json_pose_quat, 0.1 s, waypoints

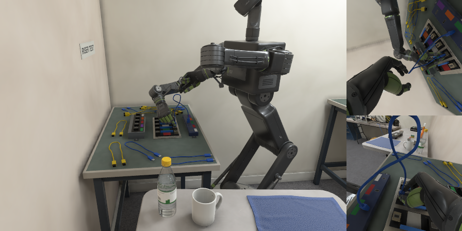R 394 -132 44, -44 22 -87, 38 93 4, 0, tips 16 37 123, 17 54 126, 6 45 63, -11 43 56, -22 42 51. L 353 -96 242, 84 19 -51, -17 98 9, 28, tips 15 -25 124, 24 -68 125, 7 -68 125, -10 -40 66, -21 -39 60. Base. Camera 832 1007 553, -33 -87 -35, -93 36 -1
{"right": {"position": [0.394, -0.132, 0.044], "rotation": [0.246, -0.181, -0.950, -0.068], "gripper": 0.000, "thumb": [0.016, 0.037, 0.123], "index": [0.017, 0.054, 0.126], "middle": [0.006, 0.045, 0.063], "ring": [-0.011, 0.043, 0.056], "little": [-0.022, 0.042, 0.051]}, "left": {"position": [0.353, -0.096, 0.242], "rotation": [0.487, -0.053, 0.868, 0.080], "gripper": 0.028, "thumb": [0.015, -0.025, 0.124], "index": [0.024, -0.068, 0.125], "middle": [0.007, -0.068, 0.125], "ring": [-0.010, -0.040, 0.066], "little": [-0.021, -0.039, 0.060]}, "base": [0.000, 0.000, 0.000]}

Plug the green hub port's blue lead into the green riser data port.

{"right": {"position": [0.393, -0.134, 0.037], "rotation": [0.246, -0.182, -0.950, -0.063], "thumb": [0.020, 0.072, 0.105], "index": [0.024, 0.017, 0.103], "ring": [-0.010, 0.042, 0.056]}, "left": {"position": [0.353, -0.096, 0.243], "rotation": [0.488, -0.054, 0.868, 0.077], "gripper": 0.029, "index": [0.024, -0.068, 0.126], "middle": [0.007, -0.069, 0.125], "ring": [-0.010, -0.041, 0.065]}}
